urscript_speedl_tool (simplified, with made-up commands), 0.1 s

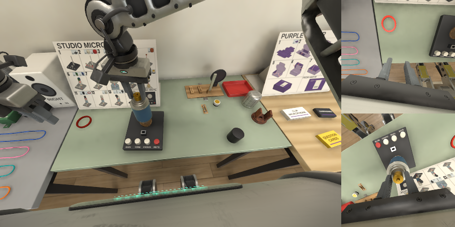R -113 278 269, 0 100 0, -99 0 12, 33. L -369 285 180, 0 100 0, 99 0 -15, 32. Base. Head -6 55. Camera 476, 0 82 57, 100 0 0

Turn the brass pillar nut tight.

right: speedl(in_tool([0.003, 0.000, 0.003, -0.01, 0.04, -2.18]), a=5)
right: rq_move(178)
left: speedl(in_tool([0.000, 0.000, 0.000, 0.00, 0.00, 0.00]), a=5)
left: rq_move(180)
set_base([0.000, 0.000, 0.00])
set_head([0.00, 0.00])
